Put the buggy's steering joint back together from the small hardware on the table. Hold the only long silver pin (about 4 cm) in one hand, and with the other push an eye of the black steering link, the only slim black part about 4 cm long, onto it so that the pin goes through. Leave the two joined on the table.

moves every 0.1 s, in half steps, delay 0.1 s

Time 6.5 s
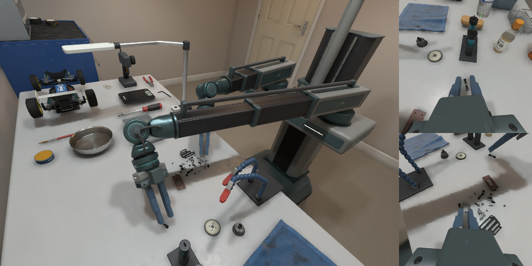C537 R514624379503577437401509505010e531575436 L486623313537576447429486431020e486575357

L500500500504502499500
L498504500506504499500
L498510500512506498500
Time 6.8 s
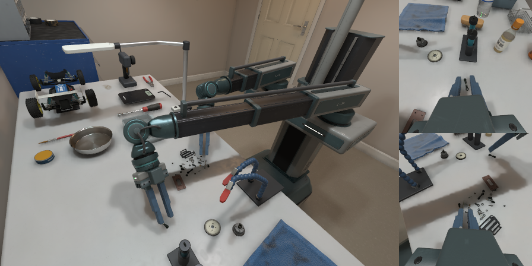C537 R514624379503577437401509505010e531575435 L486624313537577448429488431020e486575356

L498516500518510499500
L498522498524508503500
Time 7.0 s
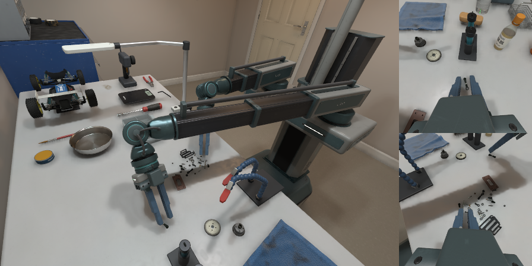C537 R514624379503577437401509505010e531575435 L486626313536580452427492432020e486575354

L498524498523506509500
L500518500517502510500
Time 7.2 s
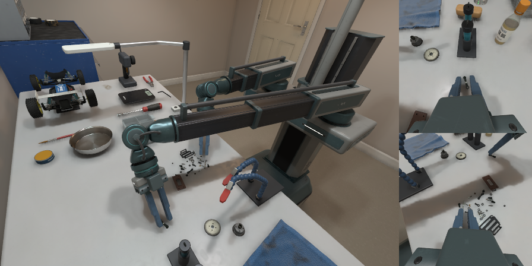C537 R514624379503577437401509505010e531575435 L486628313533584458425496434020e488575350

L502510502511500508500
L502504500507500505500
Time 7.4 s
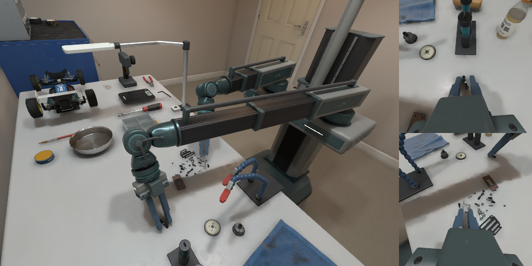C537 R514624379503577437401509505010e531575435 L485631313530588462425497434020e489575348

R502498500 L502502500504500503503
L500502500502500502503
